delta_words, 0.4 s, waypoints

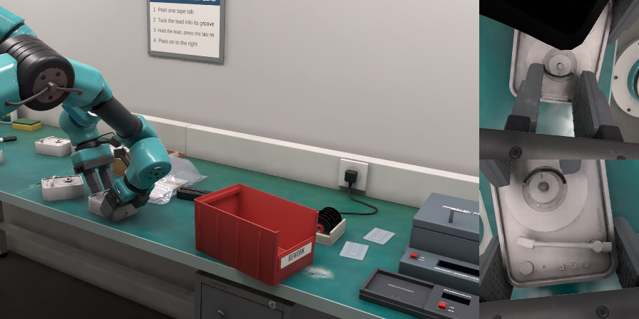R -289 545 1269, -48 79 38, 62 0 79, 84. L -345 508 1310, 36 89 -29, -62 0 -79, 30. Camera 1324, 1 31 95, 100 -3 0

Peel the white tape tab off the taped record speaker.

R right 0 close 12 L down 8 tipaway 4 tipleft 4
